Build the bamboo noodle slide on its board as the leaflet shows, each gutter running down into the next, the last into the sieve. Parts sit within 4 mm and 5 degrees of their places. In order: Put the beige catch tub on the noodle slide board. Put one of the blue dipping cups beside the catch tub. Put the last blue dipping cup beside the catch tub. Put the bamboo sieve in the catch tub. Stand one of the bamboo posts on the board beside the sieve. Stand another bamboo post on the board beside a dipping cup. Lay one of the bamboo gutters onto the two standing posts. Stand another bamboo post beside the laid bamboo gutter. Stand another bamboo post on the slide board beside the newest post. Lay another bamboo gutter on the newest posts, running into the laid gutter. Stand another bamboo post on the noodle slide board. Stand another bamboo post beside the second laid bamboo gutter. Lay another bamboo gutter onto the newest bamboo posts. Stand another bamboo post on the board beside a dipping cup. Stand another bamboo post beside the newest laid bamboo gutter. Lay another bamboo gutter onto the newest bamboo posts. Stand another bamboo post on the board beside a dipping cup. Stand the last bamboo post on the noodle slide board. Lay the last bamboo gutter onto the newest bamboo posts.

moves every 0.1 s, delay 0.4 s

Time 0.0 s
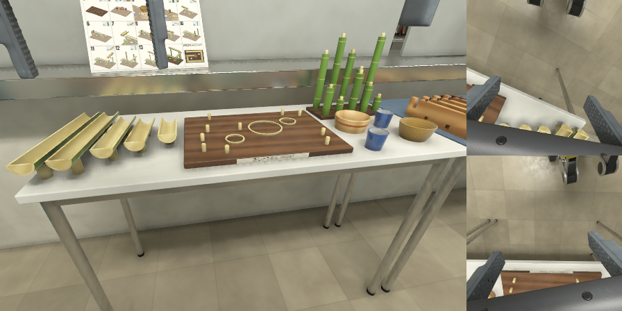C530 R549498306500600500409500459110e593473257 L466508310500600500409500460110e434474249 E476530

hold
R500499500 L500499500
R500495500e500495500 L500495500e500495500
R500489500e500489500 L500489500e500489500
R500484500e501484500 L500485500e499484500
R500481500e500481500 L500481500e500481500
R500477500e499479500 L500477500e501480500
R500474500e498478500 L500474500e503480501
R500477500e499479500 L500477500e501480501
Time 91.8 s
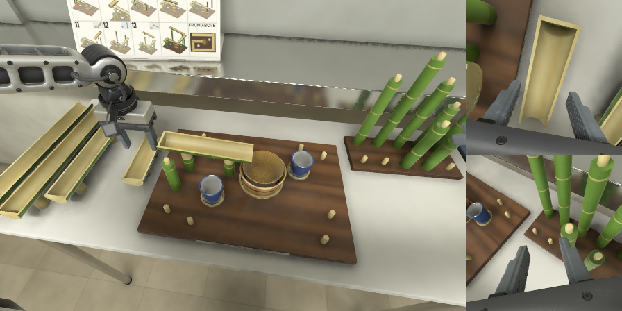C551 R618581329454569555577500564040e629524231 L442607345500600500401500511060e395527296 E508552

R501518512
R499509506
hold
hold
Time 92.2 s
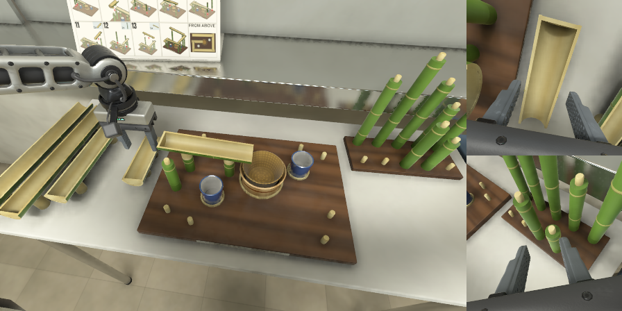C551 R635589330450569552573501568040e626527245 L442606344500600500401500511060e394527296 E508552

R500500500
R498503503
R493509508
R490514511
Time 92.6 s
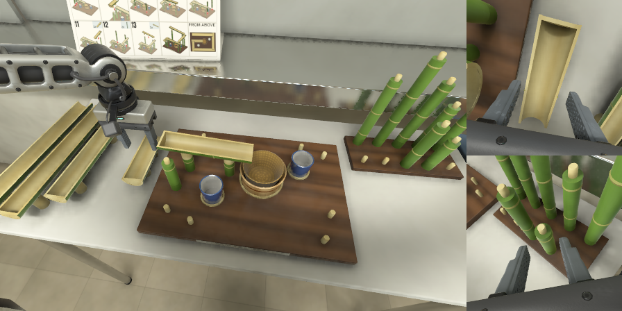C551 R635593332450569552573500569040e626528248 L442606345500600500401500511060e394527296 E508552

R488517513
R489516512501500499500
R490513511
R493509507
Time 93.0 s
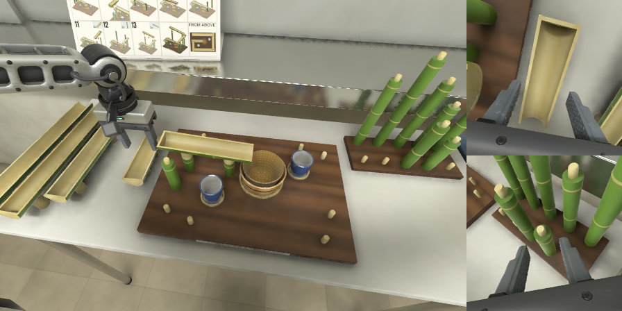C551 R633596335451570552573500569040e625529250 L442606345500600500401500511060e395527296 E508552

R497505503
hold
hold
R500500500500500500460
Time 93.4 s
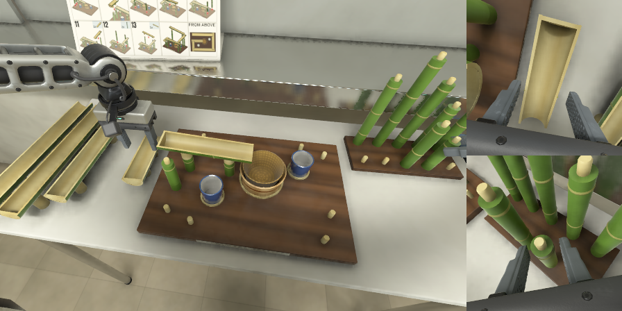C551 R628602340451569553572499569040e623532255 L442606345500600500401500511060e394527296 E508552

hold
hold
hold
R500499500
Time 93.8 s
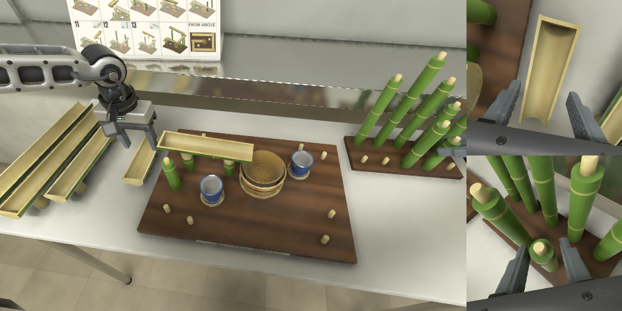C551 R628603340451569553573499569028e623533255 L442606345500600500401500511060e395527296 E508552

R500496500
R500492500
R500485500
R500478500
R500467499
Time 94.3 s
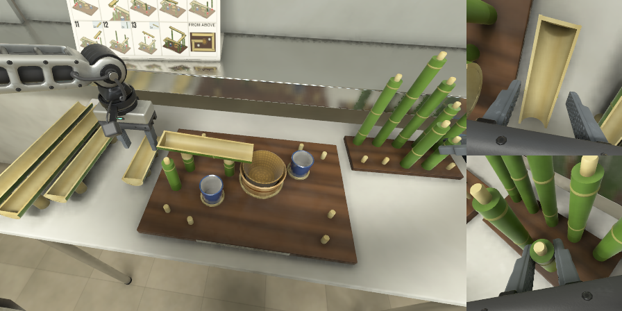C551 R628602340451569553573499569024e623532255 L442606345500600500401500511060e395527296 E508552

R500458500e504479490 Le500500501
R500451500500499501500
R499448500500498501500
R498448499499498500500
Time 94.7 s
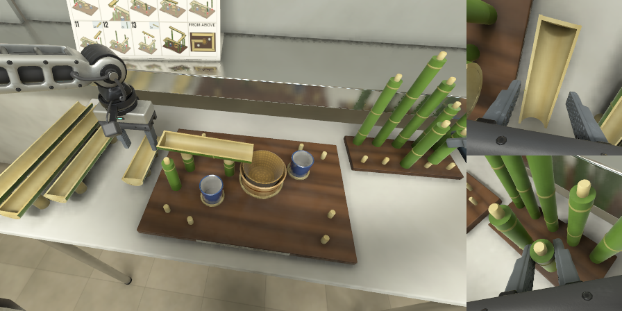C551 R628592340451570553573499569024e624527251 L442606344500600500401500511060e394527296 E508552

R495449498500498500500
R483454497500498500500
R470463495500497500500
R458481492
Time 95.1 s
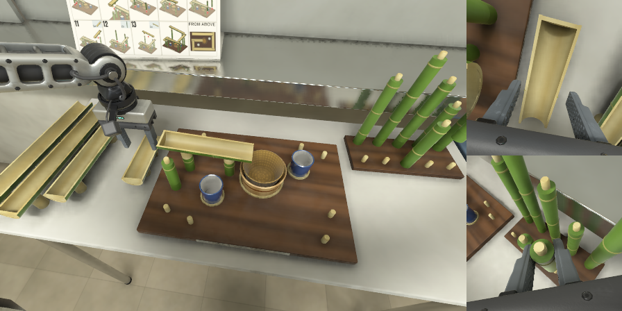C551 R628569340450570551571500570024e626518247 L442606345500600500401500511060e394526296 E508552

R451498490500498501500
R449507490500498501500
R449510491500498500500
R449510490500498500500
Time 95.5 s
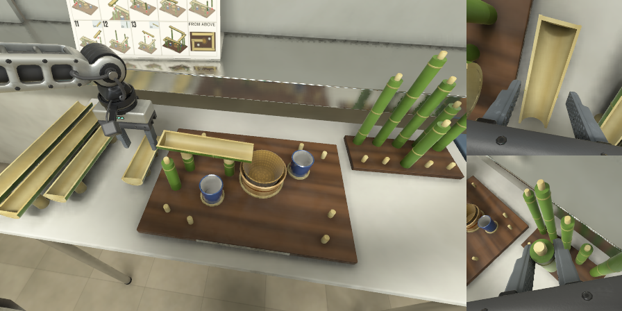C551 R615554338449570550569499572024e627514240 L442606345500600500401500511060e395526296 E508552

R449510490500498501500
R449511490500498501500
R449512490500498500500
R449512490500498500500
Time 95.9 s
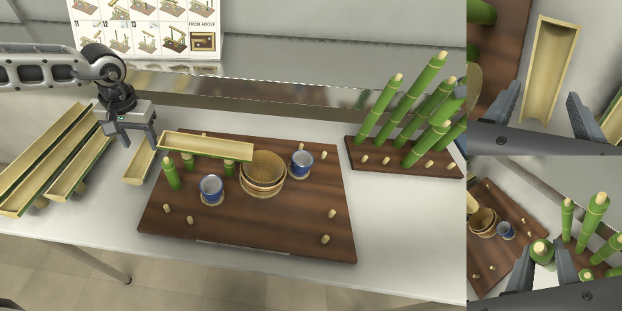C551 R593558334447570549567499574024e628516235 L442606345500600500401500511060e395526296 E508552

R449511490500498500500
R449510490
R449511489500498500500
R449511489e491493528
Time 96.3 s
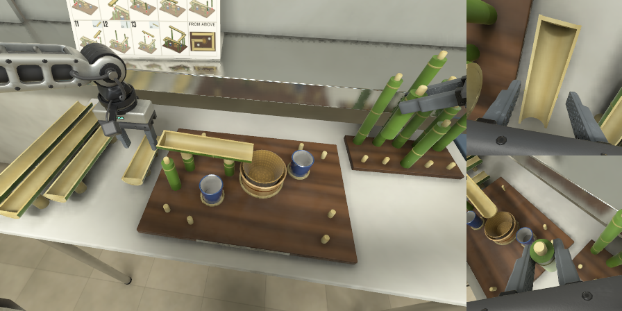C551 R570563329446569547565499576024e628516237 L442606345500600500401500511060e395526296 E508552

R449511490499499501500e487491533
R449510491500498501500e483490537
R449510491500498500500
R449511490
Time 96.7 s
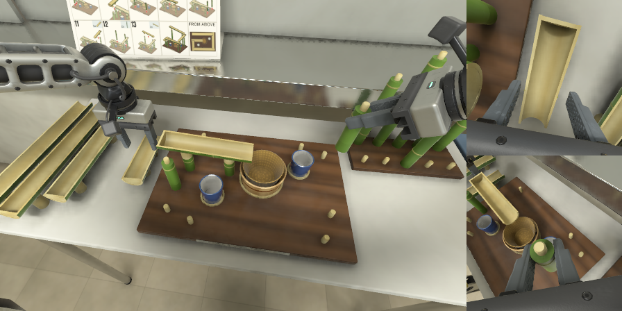C551 R547568325445570546563499577024e625513248 L442606345500600500401500511060e395527296 E508552

R450511490500499500500
R450510490500499501500
R449511490500499501500e467519539
R449511490500498501500e463516537
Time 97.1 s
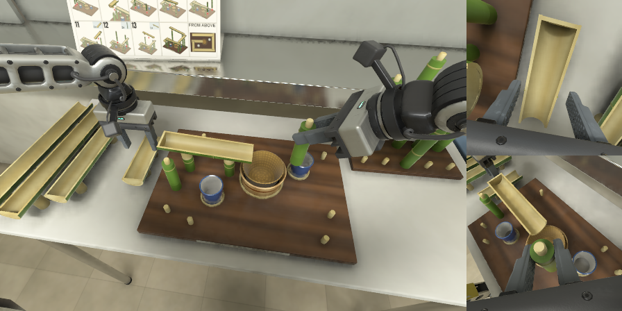C551 R525573321444570544561500579024e616511265 L442607345500600500401500511060e395527296 E508552

R449510491e460519534
R450510491500499500500e455519531
R450511490500499500500e453519527
R449511490501498500500e452519522
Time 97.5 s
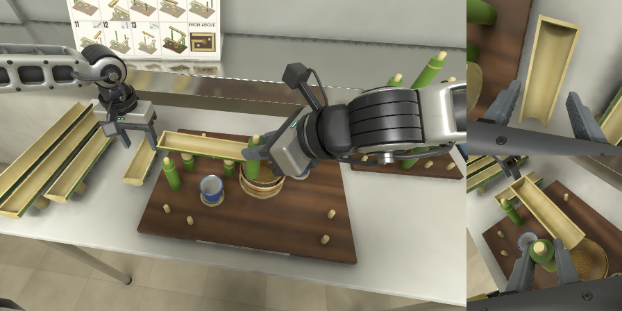C551 R502578316442570542559500581024e602518282 L442606344500600500401500511060e395527296 E508552

R449511490500498500500e451517518
R450512490500498500500e450516513
R454515490e453517508
R470523493
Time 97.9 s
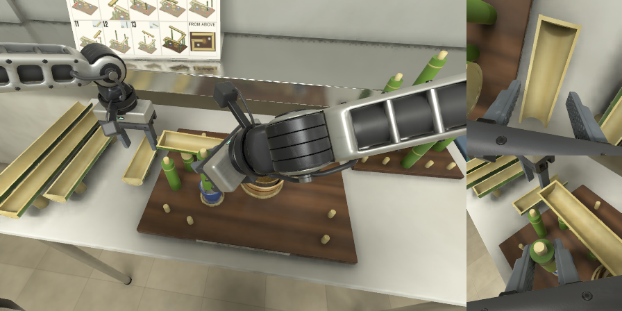C551 R479582312441570541557500582024e581526295 L442606344500600500401500511060e394526296 E508552

R487529497500499500500
R498520500
hold
hold
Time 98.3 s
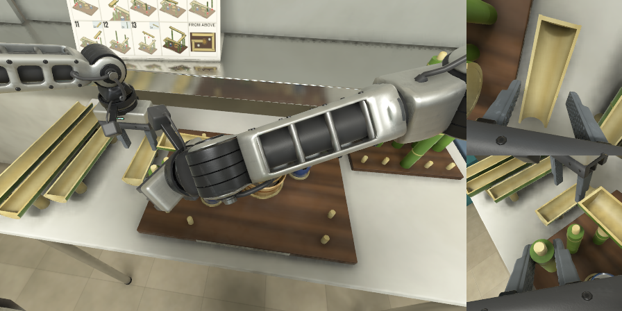C551 R460590309441570540556500583024e562535299 L442607345500600500401500511060e395527296 E508552

hold
hold
R500500501500500500507 L499511501500501500500
R500501501 L499522502
R500504501 L499525502
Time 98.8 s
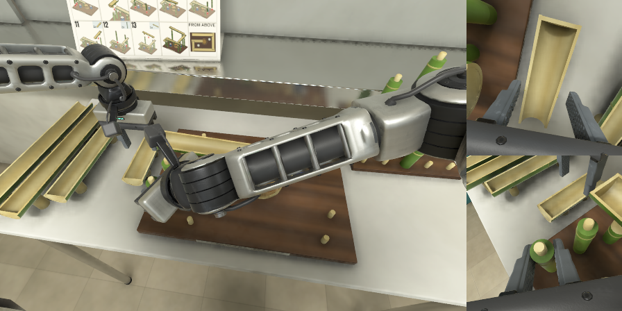C551 R460595309440570540555500583024e561539298 L442606345500600500401500511060e395527296 E508552

R501508501 L500521501
R500510500 L500512500
R500512500
R500512500e499506499
